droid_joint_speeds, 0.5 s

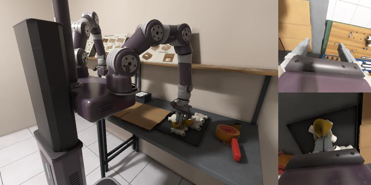R joints 19 47 28 92 -7 21 -12, 383 -311 53, -14 0 -99, 1 100 0, 7. L joints 31 24 22 111 0 24 -31, 354 366 187, 0 0 -100, 0 100 0, 94. Torso joints 791. Base. Camera -288 -558 456, 74 61 -30, 64 -77 2

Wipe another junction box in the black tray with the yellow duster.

[0.12, 0.10, -0.08, -0.14, -0.01, 0.13, -0.12, 0.94, 0.00, 0.01, 0.00, -0.01, 0.00, 0.01, 0.00, 0.00, 0.000, 0.000, 0.000, 0.000]
